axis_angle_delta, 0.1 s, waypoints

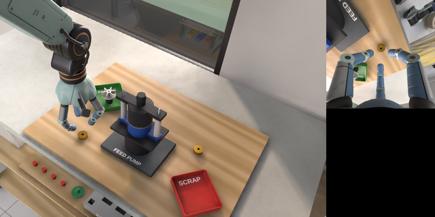R 398 -18 88, 1 0 -100, -35 94 0, 38, tips 0 -27 146, 24 14 146, -24 13 146. Camera -19 -392 689, 67 24 -71, 41 -91 9

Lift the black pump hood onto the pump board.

position: 0.3 -1.1 7.7; rotation: 0.01 0.01 -1.00 8.6; gripper: 3.9; index: 0.0 0.0 0.0; middle: -0.1 0.0 0.0
